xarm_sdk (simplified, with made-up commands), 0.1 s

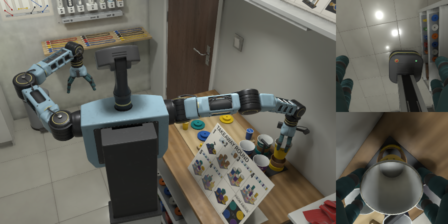R 54 -778 168, 0 0 -100, -78 62 0, 65, tips 19 -41 131, 19 40 131, -19 40 131, -19 -41 131. L 524 181 330, 0 0 -100, 0 -100 0, 112, tips 19 66 131, 19 -66 131, -19 -66 131, -19 66 131. Base. Camera -886 54 1207, 77 -19 -61, -23 -97 2
right.set_servo_cartesian([54.1, -778.3, 167.8, -180.0, -0.1, -128.5])
right.set_gripper_position(492)
right.move_thumb(18.7, -41.0, 131.3)
right.move_index(18.6, 39.8, 131.1)
right.move_middle(-18.6, 40.4, 131.1)
right.move_ring(-18.6, -41.1, 131.1)
left.set_servo_cartesian([523.8, 181.2, 329.5, -179.9, 0.1, 0.0])
left.set_gripper_position(850)
left.move_thumb(18.6, 66.1, 131.0)
left.move_index(18.6, -66.1, 131.0)
left.move_middle(-18.6, -66.1, 131.0)
left.move_ring(-18.6, 66.1, 131.0)
base.move(0.0, 0.0, 0.0)

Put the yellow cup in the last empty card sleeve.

right.set_servo_cartesian([54.0, -778.4, 149.9, -180.0, -0.2, -128.5])
right.set_gripper_position(478)
right.move_thumb(18.7, -40.8, 131.3)
right.move_index(18.6, 38.5, 131.1)
right.move_middle(-18.6, 39.2, 131.1)
right.move_ring(-18.6, -39.4, 131.2)
left.set_servo_cartesian([524.1, 181.2, 329.4, -179.9, 0.1, 0.0])
base.move(0.1, 0.1, 0.0)
